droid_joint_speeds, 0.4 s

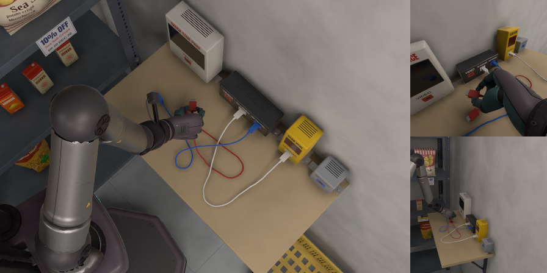R joints -30 38 -3 129 30 -42 51, 506 178 82, 44 52 -73, 76 -65 0, 7, tips 16 32 124, 15 63 125, 7 45 63, -10 43 56, -22 42 51. Torso joints 732. Camera 269 -247 1275, 18 27 -95, 83 -56 0

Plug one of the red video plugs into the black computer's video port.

[-0.29, 0.28, -0.11, -0.59, 1.76, -0.08, -0.72, 1.00, 0.000, 0.000, 0.000, 0.000, 0.000, 0.000, 0.000, 0.000, 0.000, 0.000, 0.000, 0.000, 0.000, 0.000, 0.000, 0.000]
